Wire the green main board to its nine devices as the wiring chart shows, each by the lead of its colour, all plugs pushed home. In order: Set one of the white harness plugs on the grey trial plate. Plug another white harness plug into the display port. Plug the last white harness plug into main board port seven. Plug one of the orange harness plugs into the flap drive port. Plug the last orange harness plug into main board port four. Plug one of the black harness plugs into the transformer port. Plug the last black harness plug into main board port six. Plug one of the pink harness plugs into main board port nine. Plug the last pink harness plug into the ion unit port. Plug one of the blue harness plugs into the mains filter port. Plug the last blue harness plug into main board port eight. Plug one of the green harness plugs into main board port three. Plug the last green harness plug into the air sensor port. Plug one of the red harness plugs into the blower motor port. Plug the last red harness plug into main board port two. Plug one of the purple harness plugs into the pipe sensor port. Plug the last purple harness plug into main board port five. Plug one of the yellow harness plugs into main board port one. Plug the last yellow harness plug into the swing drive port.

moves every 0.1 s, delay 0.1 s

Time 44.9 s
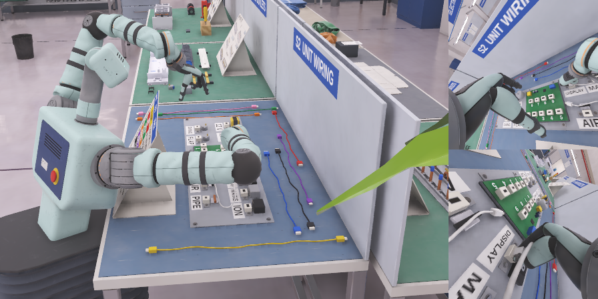C524 R514706652519598502497499600003t511528604i513549605m506538553e514652556 L478639662500600500418500442061t513511603i513411604m505464563e397588691

R500503500499500500500t502498499i500503499m500499508
R500501499t501492500i499511500m500500506
R500493500t500491501i498511501m500500504
R502480500t500491501i498510501m499500503
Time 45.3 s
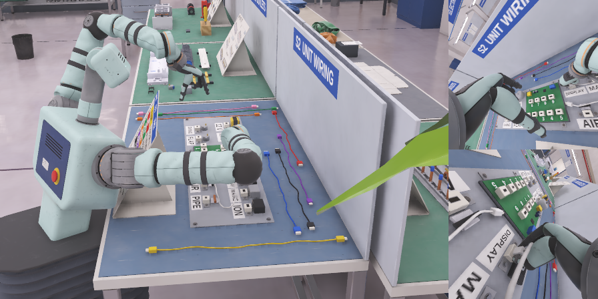C524 R515706652519598501497499600007t513525604i514553604m506536559e514651556 L478639662500600500418500442061t513511603i513411604m505463562e397588691

R504465497499501500500t500497500i499503500
R507452492498502500500m500500502
R509448485497503500500i500498500
R512451477496504500500
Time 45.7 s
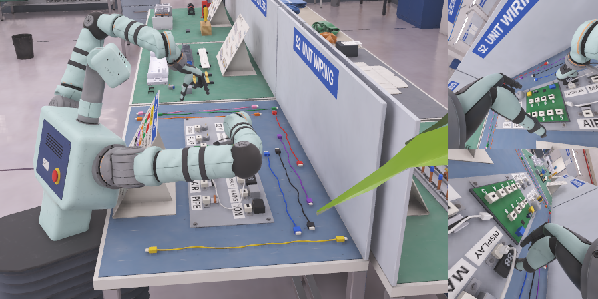C524 R517693650519598500498501600018t513518604i512561605m505536561e513644554 L478639662500600500418500442061t513511603i513411604m505463562e397587691

R514457468496505500500
R514463460498504501500
R512468455501503502500
R511469452504502501500
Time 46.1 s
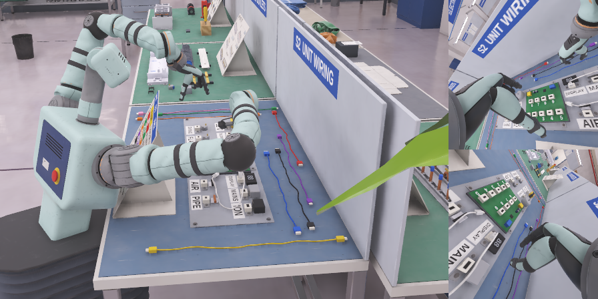C524 R523674637519598495505505600017t513519604i512560605m506536562e508636543 L478639662500600500418500442061t513511603i513411604m505463562e397587691

R509469451505501500500
R507468452506501498500
R505467453506503495500
R503465454506504492500
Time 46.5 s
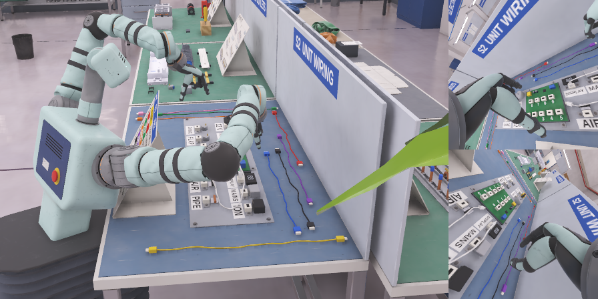C524 R528661616519598502507496600017t513519604i512560605m506536562e497633524 L478639662500600500418500442061t513511603i513411604m505463562e397587691

R501468461505505491500
R500475470503505492500
R499484482501504494500
R499492493
